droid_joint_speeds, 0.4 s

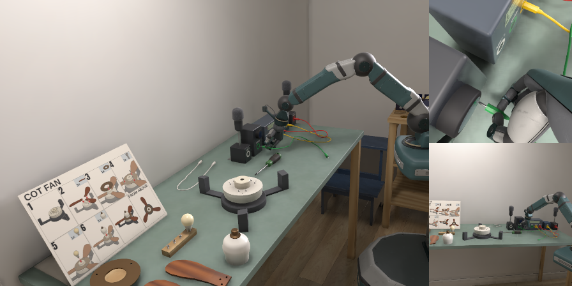R joints 0 38 84 41 123, 714 16 33, 54 50 -68, -25 -67 -70, 1, tips 18 35 106, 19 55 108, 6 46 62. Torso joints 484. Base. Camera 463 1680 746, 27 -89 -37, -96 -25 -10

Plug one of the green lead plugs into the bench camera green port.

[0.02, 0.09, -0.15, 0.05, 0.00, 1.00, 0.000, 0.000, 0.000, 0.000, 0.000, 0.000, 0.000, 0.000, 0.000, 0.000, 0.000, 0.000, 0.000]
